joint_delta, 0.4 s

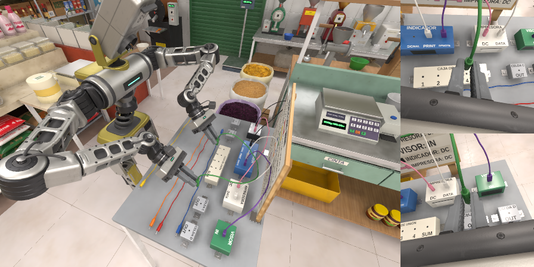R joints 103 63 -120 133 20 -65 94, 489 -230 195, 85 -1 -53, 1 -100 3, 12. L joints 100 18 -106 112 46 -72 92, 489 -15 193, 70 -16 -70, -25 -97 -2, 11. Torso joints 468. Base. Camera 637 -545 747, -28 67 -69, 92 39 1

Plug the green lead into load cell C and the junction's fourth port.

R348435484416304506631488 L395468452438341551546489
